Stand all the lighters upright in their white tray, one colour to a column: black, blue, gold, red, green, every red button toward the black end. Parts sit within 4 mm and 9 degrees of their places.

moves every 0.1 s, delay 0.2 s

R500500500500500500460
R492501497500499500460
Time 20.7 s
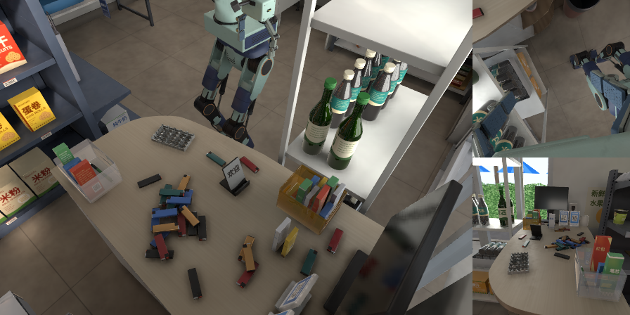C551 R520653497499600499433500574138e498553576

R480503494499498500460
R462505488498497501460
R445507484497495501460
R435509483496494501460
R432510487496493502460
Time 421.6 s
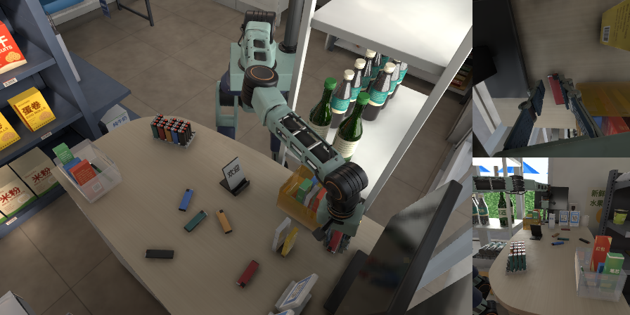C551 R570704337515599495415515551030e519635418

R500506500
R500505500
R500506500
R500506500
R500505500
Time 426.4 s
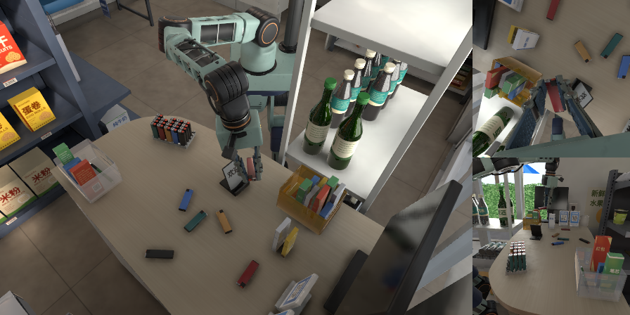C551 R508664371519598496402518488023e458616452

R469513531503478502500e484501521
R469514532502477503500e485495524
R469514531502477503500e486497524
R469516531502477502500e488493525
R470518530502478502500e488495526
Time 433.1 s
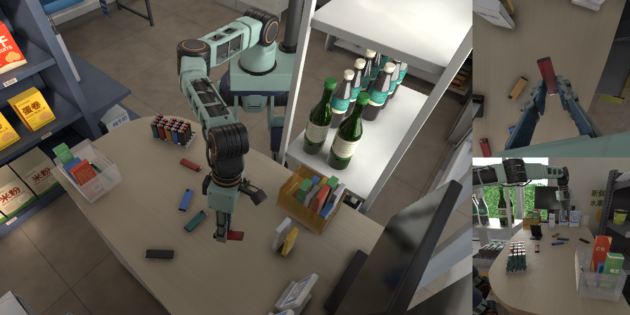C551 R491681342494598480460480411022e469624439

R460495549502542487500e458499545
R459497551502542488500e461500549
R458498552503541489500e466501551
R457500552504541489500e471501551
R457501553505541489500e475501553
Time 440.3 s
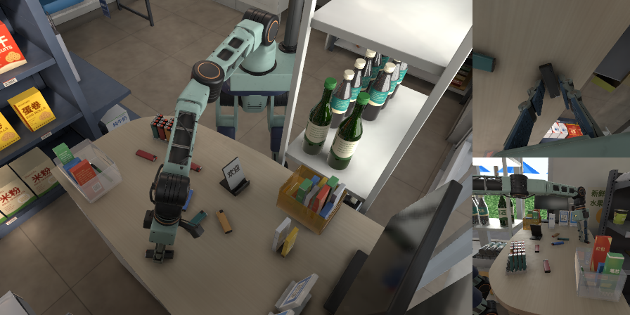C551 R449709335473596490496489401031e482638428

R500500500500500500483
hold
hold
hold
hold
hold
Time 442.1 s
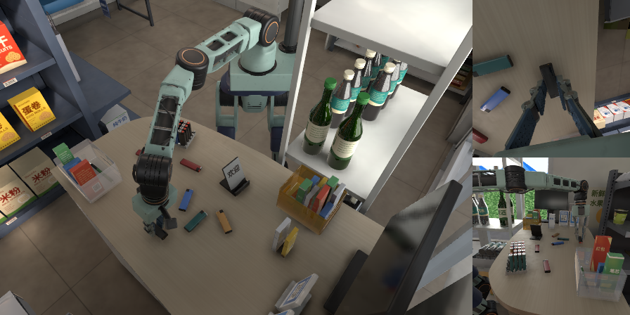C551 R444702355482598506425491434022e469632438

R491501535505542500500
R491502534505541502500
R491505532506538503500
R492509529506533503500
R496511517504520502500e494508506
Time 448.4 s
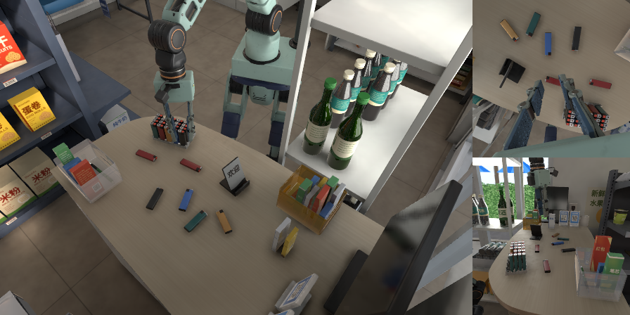C551 R458665414500598483400500502034e504563494

B471509433
B474508439
B478507448
B482506456
B486504468
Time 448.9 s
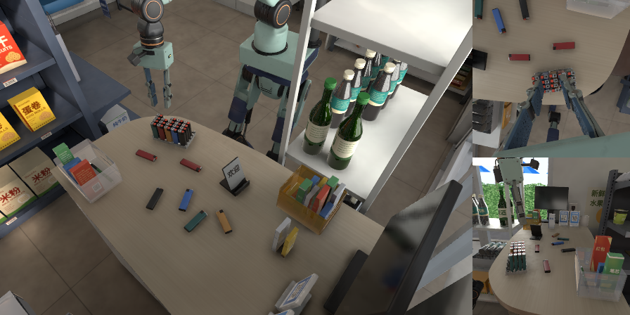C551 R440665449495598483404500528034e505563514

B491502480
hold
hold
hold
hold
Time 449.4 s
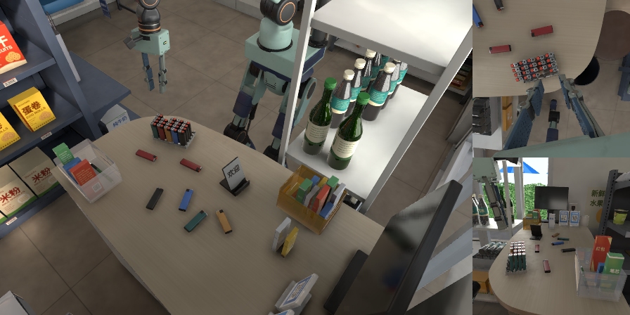C551 R436665462494598484407500536034e506563520

hold
R500500497502494503500
R500501493505487507500
R500506485510477513500
R498513476515468517500
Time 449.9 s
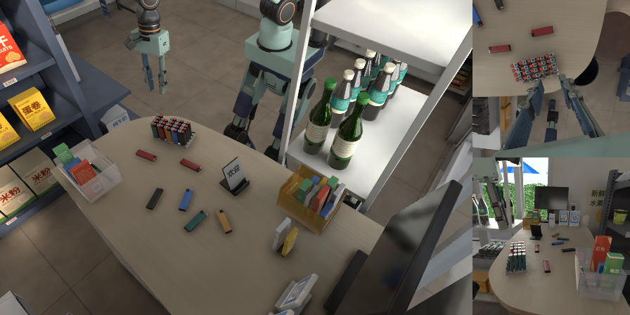C551 R436665461492599486405496530034e507563518

R497517463519464517500
R494519454522464516500
R493522449524464514500
R493526449526465512500
R495536456527467511500
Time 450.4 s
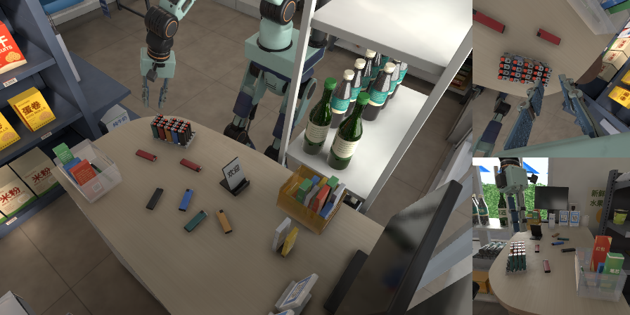C551 R434673443467594506411471464034e507574498

R496548463528469509500
R497557475526473507500
R498559486522479505500
R499541494513488503500
R500521499504495502500
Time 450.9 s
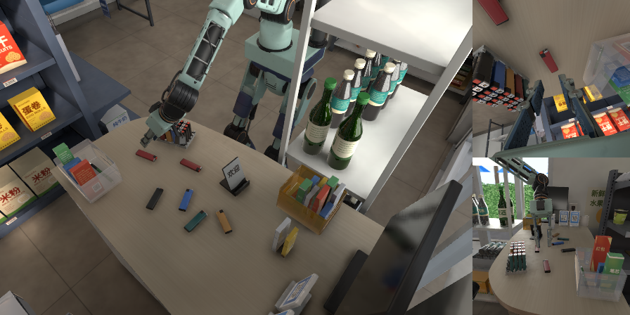C551 R431697423445579526451494413034e507605472

R500507501
hold
hold
hold
R499505500
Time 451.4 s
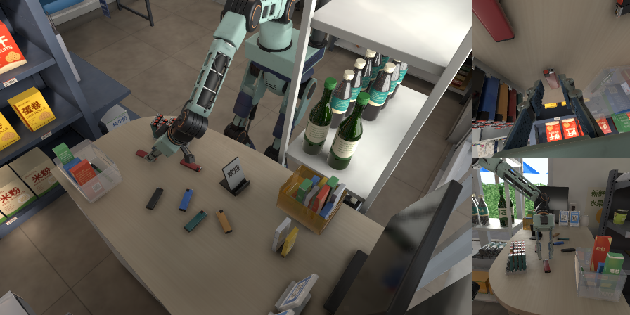C551 R431706422441576527457499410034e508609470

R499510500
R499510500
R499507500500500500480
R500504500
hold
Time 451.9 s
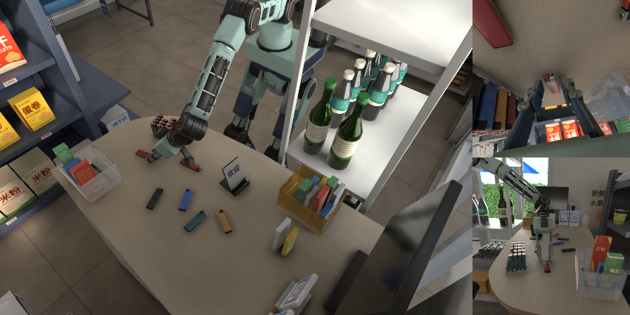C551 R431709422441576527457499410034e507612469

hold
hold
hold
R500499500
R500492500
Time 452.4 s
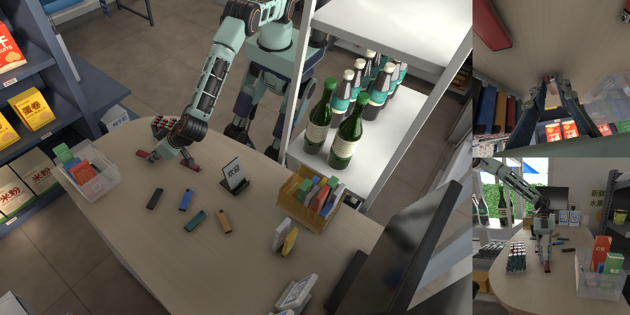C551 R431710422441576527457499410022e507612469

R499483501498501499500
R495472506486504494500
R490467512474506488500
R487471516468508483500
R487481515466510479500
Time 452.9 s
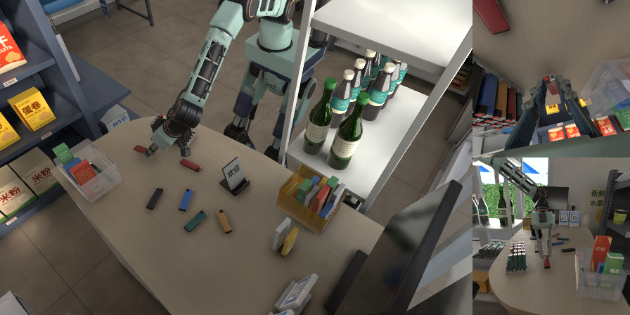C551 R429699424449585514453485413022e504596479

R487490514468510477500
R486494515470510476500e454491564
R485497515471511474500e453506560
R485498513473511472500e449522562
R484498513475509469500e447538562
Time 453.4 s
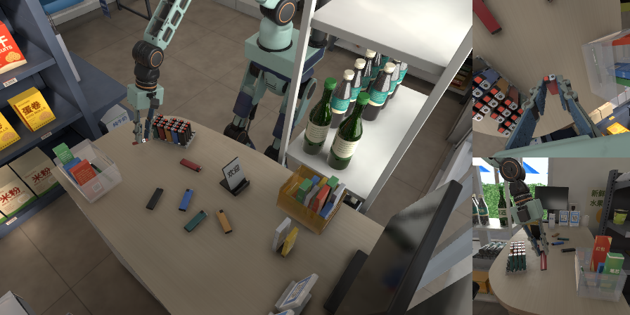C551 R422694433485593467427467441022e482584513

R484497513476508468500
R484499512478507468500
R487503511482506471500
R492508507489503482500
R497510502495501493500
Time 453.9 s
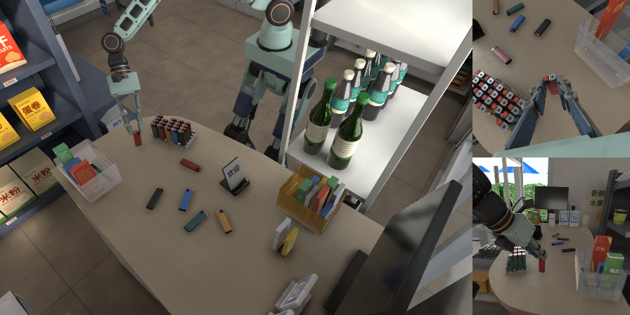C551 R414694440525569432408495462022e459610538

R500509500
R501508500500500500517
hold
hold
R500500500
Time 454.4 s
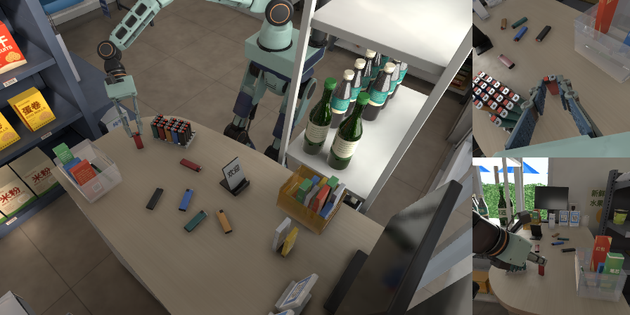C551 R414698441528565429407499462034e457616539

hold
hold
R501497498509500503500
R502494496519500508500
R505490492531499513500
R504489491539500516500
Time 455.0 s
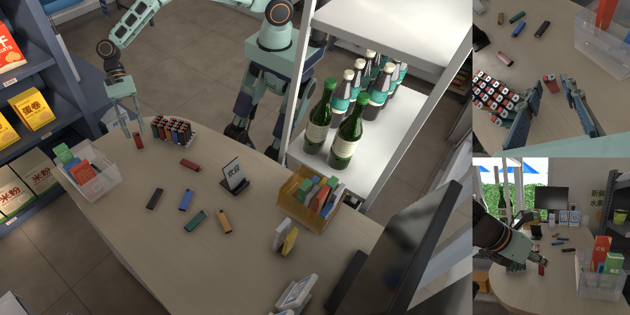C551 R414697440525575439407500462040e460610532

R503488490533501514500
R501491493523500510474
R499497499512500506500
R500500499
hold
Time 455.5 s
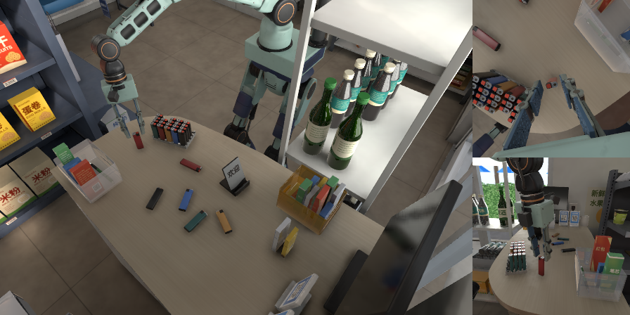C551 R415692437507598482407500463027e474601505

R500500500
hold
hold
R500500500500500500490
hold
hold
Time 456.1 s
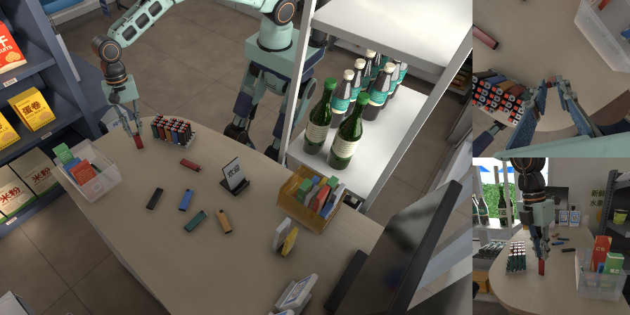C551 R415692437506598482407499463021e474601505

hold
hold
R500490500
R501477501502502502500
R505457503508510510500
R512444505515517519500
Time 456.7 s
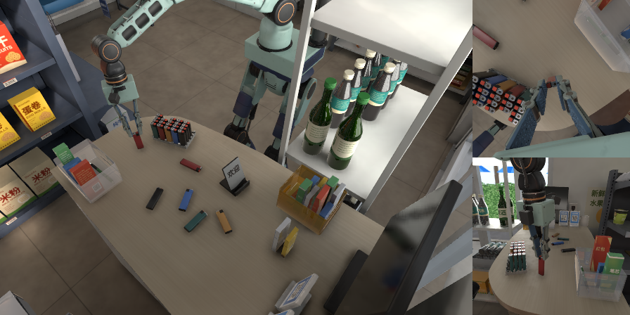C551 R415689437506598483407499463021e476598505

R523445513517522524500
R530460524513523525500
R536477536504522519500
R541491544494520512500
R538508546482517500500
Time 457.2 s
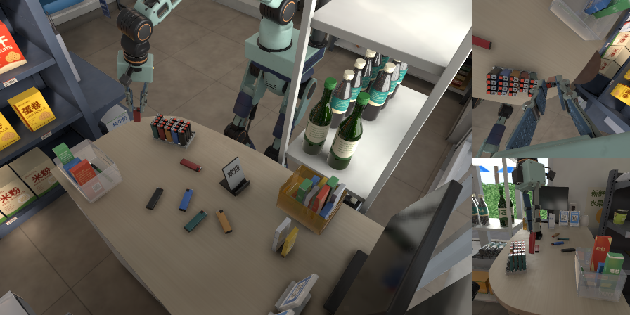C551 R427665444468595508405469494021e507571503

R534522542473514489500
R521531529472510484500
R509535516475507484500
R499534501482505487500
R495532491487503491500
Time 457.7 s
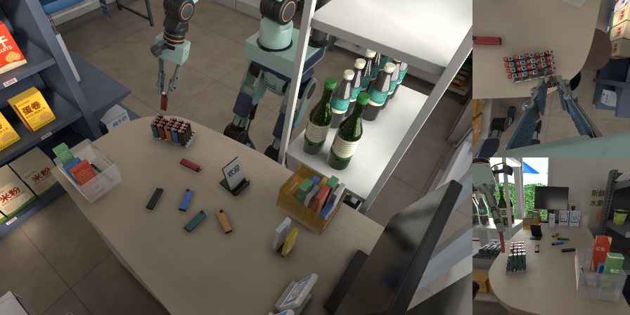C551 R444675465476595478406483530020e513558526

R495522487493501495500
R496512490
R498504494499500500500
hold
hold
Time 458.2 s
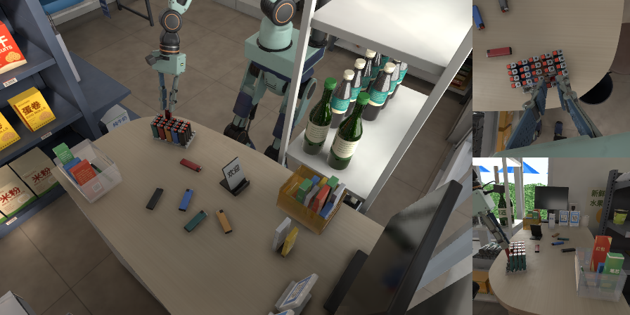C551 R442687461486592464406499535021e501564527

hold
R499501500
R499503501500499499500
R500504502
R501504502
R500503499501500499500
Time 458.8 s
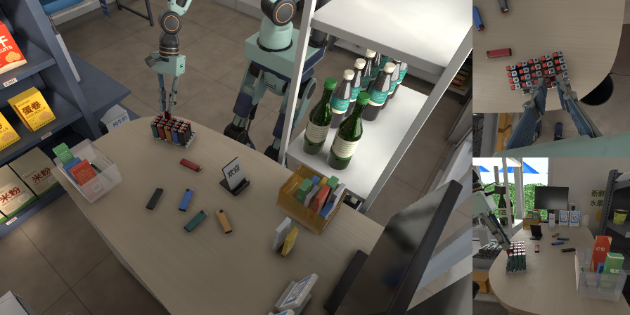C551 R442688461487592464406500535021e500564527

R499503497504500498500
R498503495506500498500
R499503495506500498500
R499502496506500498500
R498502496505500499500
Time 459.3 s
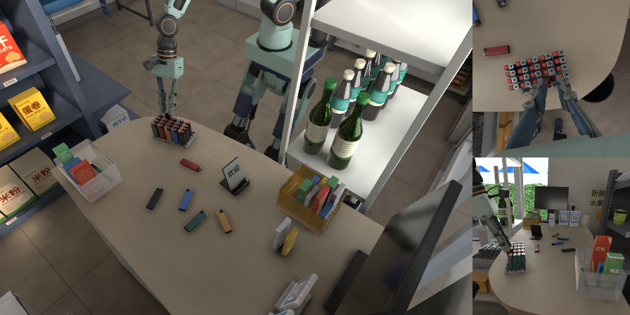C551 R441690459490595469406501535021e499566522

R498503496505500499500
R499502497505500499500
R499501498
hold
R500501500
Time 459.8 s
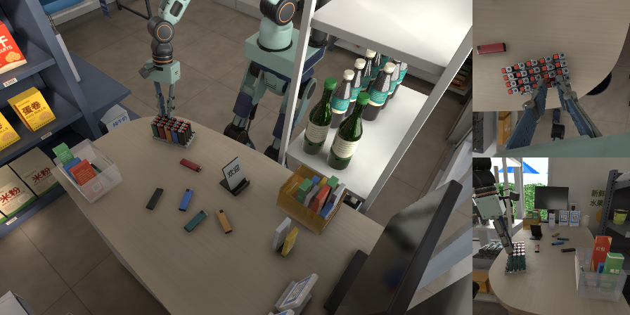C551 R440690457492597478406500535021e499569516

hold
R500501500500500500510
R500501500500500500508
hold
hold
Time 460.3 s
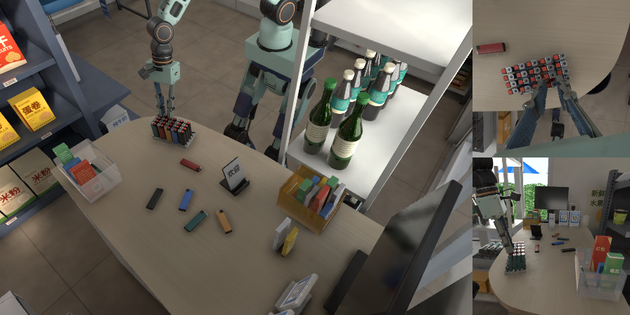C551 R440690458492597478406500535024e499568516

R500498500
R500489500
R500479490497500501505
R500473469491499503500
R499476450488499504500
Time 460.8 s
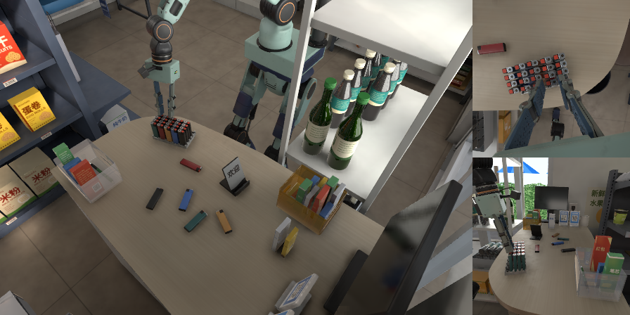C551 R440687457492597478406500535029e501567517

R499487439489499504500
R500496433490499503500
R500501431491499503500
R499503432492499503500
R499506433491500503500
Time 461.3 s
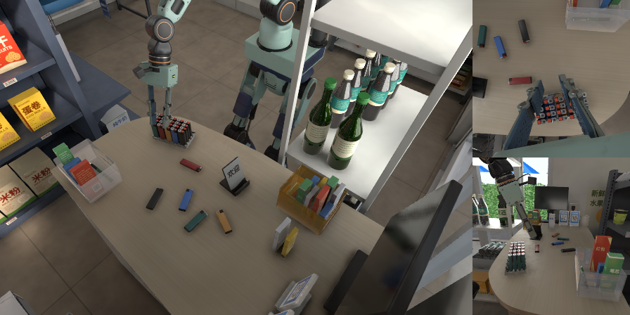C551 R440679427487591460406501533034e499572509

R499515435490500504500
R499527440490499504500
R500541451490499504500
R500555468490500504500
R499551484492500503500
